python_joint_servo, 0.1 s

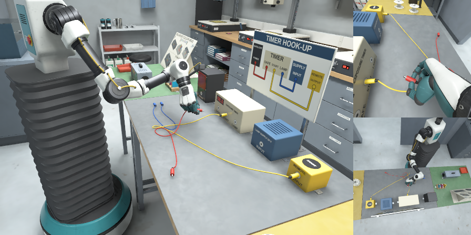R joints 12 33 87 -3 -103 141, 406 -561 66, 42 -22 -88, -74 -65 -19, 2, tips 18 34 106, 18 57 108, 7 45 62, -10 43 56, -22 42 50. Torso joints 415. Base. Camera -363 -1242 567, 60 65 -46, 74 -67 1
arm.servo_j([0.214, 0.574, 1.519, -0.059, -1.800, 2.462])
arm.gripper.move(0.002)
arm.move_thumb(0.018, 0.034, 0.106)
arm.move_index(0.018, 0.057, 0.108)
arm.move_middle(0.007, 0.045, 0.062)
arm.move_ring(-0.010, 0.043, 0.056)
arm.move_little(-0.022, 0.042, 0.050)
torso.move(0.415)
base.move(0.000, 0.000, 0.000)

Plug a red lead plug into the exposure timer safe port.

arm.servo_j([0.206, 0.574, 1.557, 0.028, -1.720, 2.389])
arm.gripper.move(0.000)
arm.move_thumb(0.019, 0.042, 0.102)
arm.move_index(0.021, 0.047, 0.101)
arm.move_middle(0.007, 0.044, 0.062)
arm.move_ring(-0.011, 0.043, 0.056)
arm.move_little(-0.021, 0.041, 0.051)
base.move(0.000, 0.000, 0.001)
